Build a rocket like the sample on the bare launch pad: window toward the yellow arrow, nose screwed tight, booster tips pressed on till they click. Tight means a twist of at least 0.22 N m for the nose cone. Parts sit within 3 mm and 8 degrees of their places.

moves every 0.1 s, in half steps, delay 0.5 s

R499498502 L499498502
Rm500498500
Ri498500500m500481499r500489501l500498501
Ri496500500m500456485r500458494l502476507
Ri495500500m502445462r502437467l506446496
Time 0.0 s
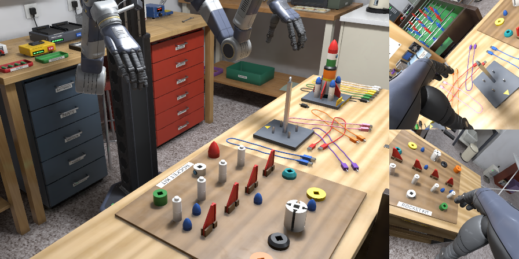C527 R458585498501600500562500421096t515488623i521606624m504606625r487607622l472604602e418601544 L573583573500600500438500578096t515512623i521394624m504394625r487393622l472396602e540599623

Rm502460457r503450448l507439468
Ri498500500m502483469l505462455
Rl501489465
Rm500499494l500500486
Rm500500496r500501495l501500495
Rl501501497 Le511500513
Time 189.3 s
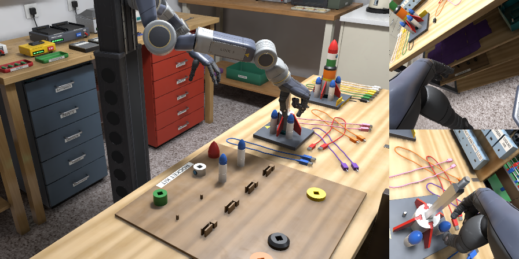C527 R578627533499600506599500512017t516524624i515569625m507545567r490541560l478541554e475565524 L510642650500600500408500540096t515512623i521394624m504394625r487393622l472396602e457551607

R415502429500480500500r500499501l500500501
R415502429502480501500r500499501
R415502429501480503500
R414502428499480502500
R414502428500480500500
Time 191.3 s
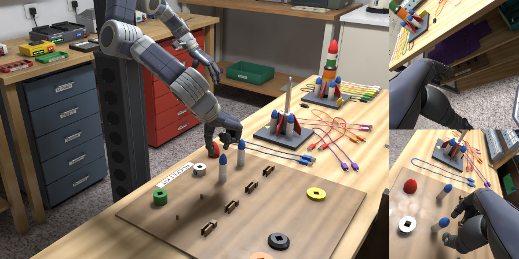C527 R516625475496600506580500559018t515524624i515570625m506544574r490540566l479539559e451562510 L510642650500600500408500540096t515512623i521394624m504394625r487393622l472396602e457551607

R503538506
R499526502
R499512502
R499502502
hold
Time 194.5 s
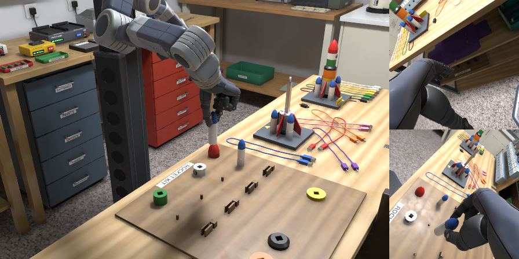C527 R511601467495600504562500579007t515531624i515562625m506544564r490541558l478541552e452554499 L510642650500600500408500540096t515512623i521394624m504394625r487393622l472396602e457551607

B500500521
B500500533
B500501544
B501501554
B501501562
B500501568
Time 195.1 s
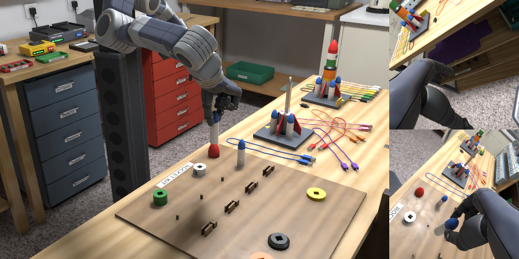C527 R513601468495600505561499579007t515531624i515562625m506544564r490541558l478541552e453554498 L509642650500600500408500539096t515512623i521394624m504394625r487393622l472396602e457551607

B500501572
B500501576
B500501578
B500501578
B501500575
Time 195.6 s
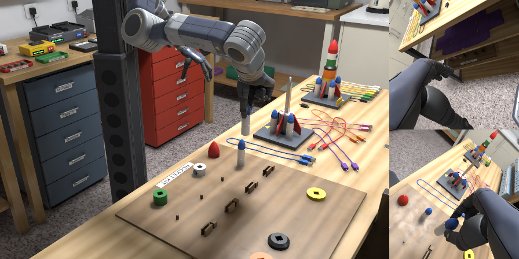C527 R536601480494600504546499589007t515531624i515562625m506544564r490541558l478541552e472554500 L500642659500600500403500522096t515512623i521394624m504394625r487393622l472396602e457551608

B501500571
B500501566
B500501559
B500501551
B501501541
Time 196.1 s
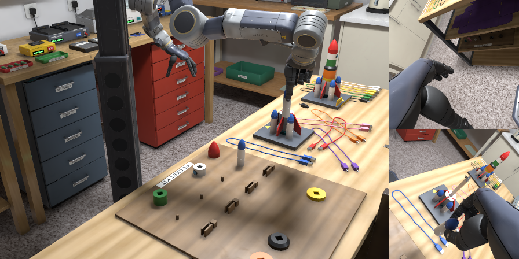C527 R568601509493600502519499598007t515531624i515562625m506544564r490541558l478541552e501554509 L483642670500600500400500494096t515512623i521394624m504394625r487393622l472396602e456551608

B500500530
B500500519
hold
hold
R497498501
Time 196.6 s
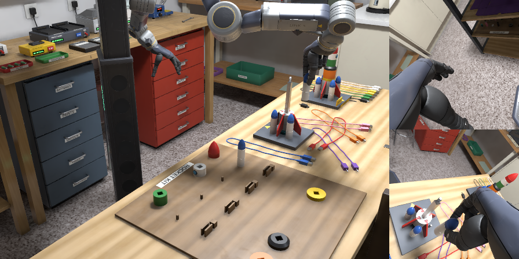C527 R588601538493600500495500600007t515531624i515562625m506544564r490541558l478541552e522554523 L467642675500600500405500470096t515512623i521394624m504394625r487393622l472396602e455551608

hold
hold
R498516504
R498538504
R495558504
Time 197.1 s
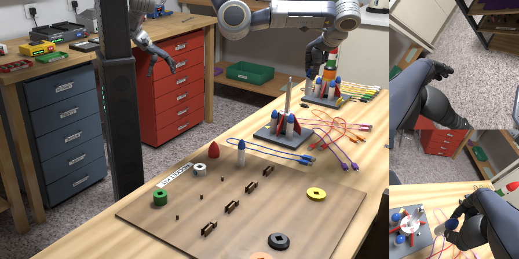C527 R592601547493600500489500599007t515531624i515562625m506544564r490541558l478541552e527554527 L463642675500600500407500464096t515512623i521394624m504394625r487393622l472396602e455551608

R493570505498498499500
R487572502
R481564501
R479550501
R482536500
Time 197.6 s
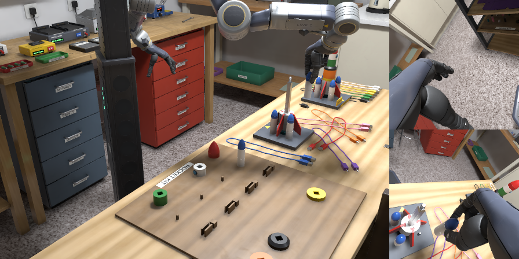C527 R592605547493600500489499599007t515531624i515562625m506544564r490541558l478541552e528554528 L463642676500600500407500464096t515512623i521394624m504394625r487393622l472396602e455551608

R489518499
hold
hold
hold
hold
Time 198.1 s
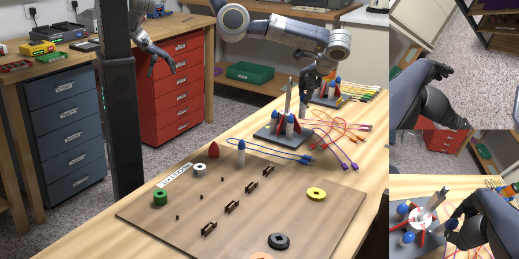C527 R589623547493600499488500599007t515531624i515562625m506544564r490541558l478541552e526557531 L463642676500600500407500464096t515512623i521394624m504394625r487393622l472396602e455551608

hold
hold
Rt502508499r500501500
R496496503
hold
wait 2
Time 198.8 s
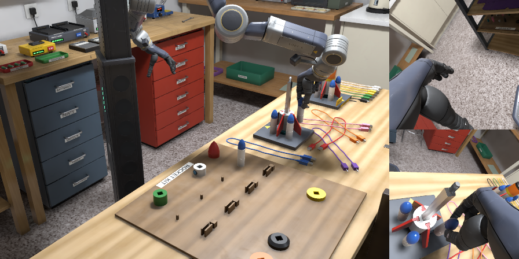C527 R588625547493600499488500599007t515531624i515562625m506544564r490541558l478541552e526557532 L463642676500600500407500464096t515512623i521394624m504394625r487393622l472396602e455551608

R494506499
R490512497
R490514497
R494514499500500500500
R496514503
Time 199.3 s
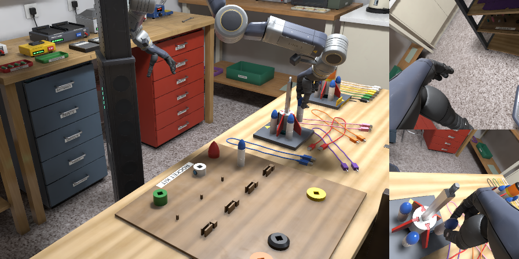C527 R588625547493600499488500599007t516531625i515563625m506544564r490542558l478541552e526558532 L463642676500600500407500464096t515512623i521394624m504394625r487393622l472396602e455551608

R497514501
R497514501
R497514501
R497516501t500508498
R497516501
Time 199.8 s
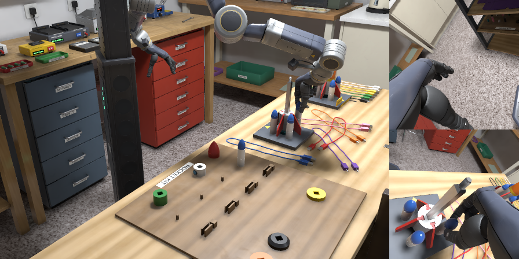C527 R587629547493600499488500599007t516531625i515563625m506544564r490542558l478541552e525558532 L463642676500600500407500464096t515512623i521394624m504394625r487393622l472396602e455551608

R497510501
hold
hold
hold
hold
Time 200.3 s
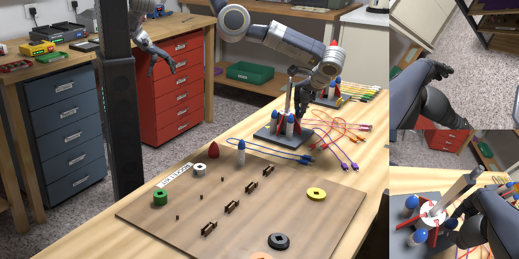C527 R587634547493600499488500599007t516531625i515563625m506544564r490542558l478541552e527557533 L463642676500600500407500464096t515512623i521394624m504394625r487393622l472396602e455551608

Rt500504499i500496499
Rt501500500i500499500
Rt500498500i500501500
R497496501t500497500i500503500
R497480501t500496500i500504500
R501460503t500493500i500506500m500500502r500500502l500500502
R514440503t500495500i500504500r500500503l501498503e501492485
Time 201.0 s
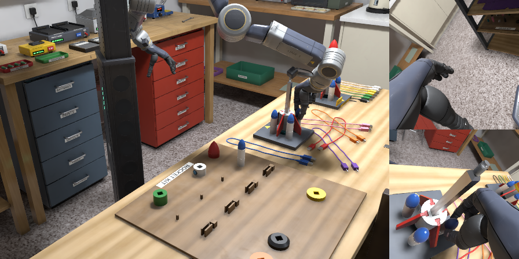C527 R587635547493600499488500599007t515531625i515563625m506544564r490542558l478541552e528557533 L463642676500600500407500464096t515512623i521394624m504394625r487393622l472396602e455551608

R527430500500504500500m500499507r500500504l501498503
R519440481500516500500m500499507r499500503l500499502
R501460460502528501500m500500503l500500502
R481478445502536501500m500500502r500500502l500500502
R471488440500538500500m500500502r500500502
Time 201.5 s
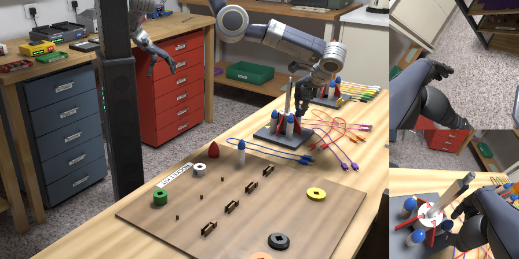C527 R587629547493600499488500599017t515525625i515569625m506544565r490542559l478541553e526558533 L463642675500600500407500464096t515512623i521394624m504394625r487393622l472396602e455551608

R465492441498536499500l500500502
R464492443500536500500m500501502r500499501
R462494447500538500500r500499501l500500502
R460496447499538502500l501500501
R457496448499536502500r500499501
